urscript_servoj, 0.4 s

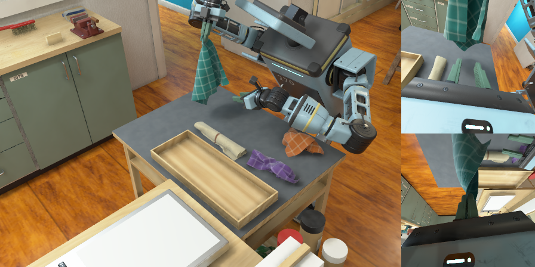R joints 155 31 -65 87 97 -113 -136, 507 -165 1232, 45 10 -89, -27 96 -3, 2. L joints 112 42 -66 113 -63 45 -29, 474 -4 1019, -1 -93 -37, -100 1 0, 30. Torso joints 307. Base. Camera 1425 945 1890, -48 -62 -62, -76 65 -6
servoj([2.7122, 0.5367, -1.1312, 1.5135, 1.6880, -1.9739, -2.3669]) # right
rq_move(250) # right
servoj([1.9592, 0.7260, -1.1566, 1.9713, -1.1024, 0.7844, -0.5038]) # left
rq_move(185) # left
set_torso([0.307])
set_base([0.000, 0.000, 0.0000])

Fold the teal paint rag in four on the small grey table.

rq_move(245) # right
